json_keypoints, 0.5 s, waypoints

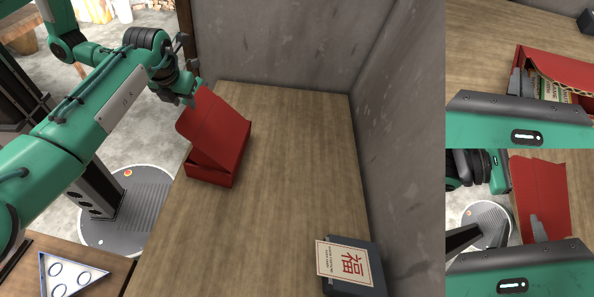R 442 -20 233, 12 35 -93, 96 -26 2, 40. L 523 93 116, 82 -20 -53, -21 -98 5, 2. Base. Camera 597 -500 633, -7 62 -78, 100 7 -3
{"right": {"points": [427.7, -61.5, 344.1, 413.1, -11.7, 231.8, 470.8, -27.6, 233.2]}, "left": {"points": [423.9, 117.4, 179.8, 520.3, 82.3, 116.5, 524.8, 103.9, 115.4]}, "base": [0.0, 0.0, 0.000]}

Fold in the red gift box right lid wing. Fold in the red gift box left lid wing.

{"right": {"points": [428.2, -53.9, 341.8, 414.0, -3.4, 229.8, 471.9, -18.7, 231.6]}, "left": {"points": [424.2, 117.4, 178.6, 519.9, 83.0, 114.2, 524.1, 102.6, 113.1]}, "base": [-0.2, 0.0, 0.000]}
